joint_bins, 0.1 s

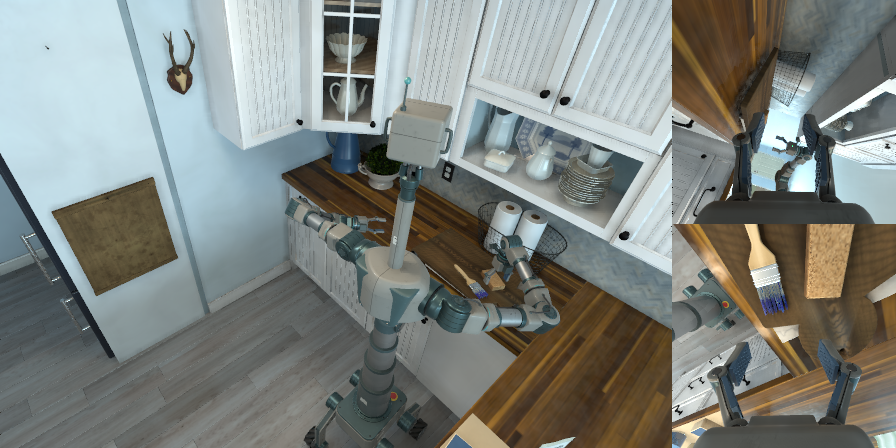R joints 74 43 -67 101 80 -103 -2, 495 -209 170, 1 0 -100, 83 -55 1, 84. L joints 3 89 -41 102 36 38 -40, 460 395 136, 75 -65 -12, 27 14 95, 50. Torso joints 480. Base. Camera -881 -510 1469, 57 52 -64, 69 -72 3

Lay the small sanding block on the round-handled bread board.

done
